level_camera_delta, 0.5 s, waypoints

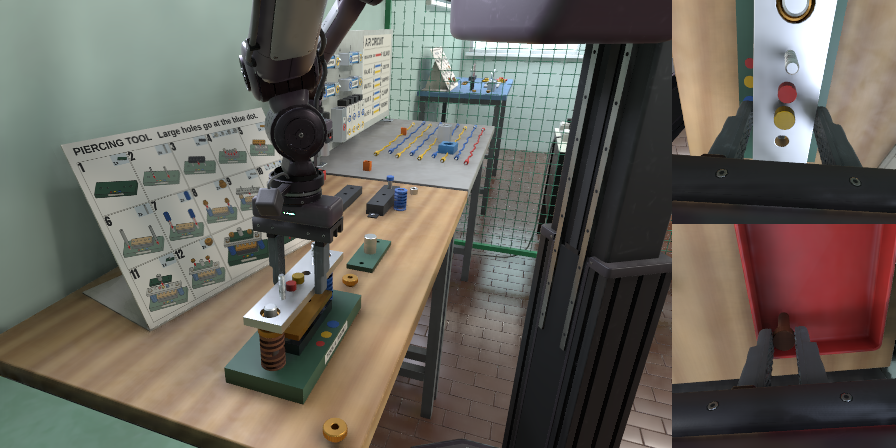R -68 363 1331, 0 100 0, -93 0 38, 19. L -49 324 572, 0 100 0, -93 0 36, 52. Base. Camera 427, 0 39 92, 100 0 0

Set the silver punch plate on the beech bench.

R501490500500500500533 L472459498500500500490 B500500500
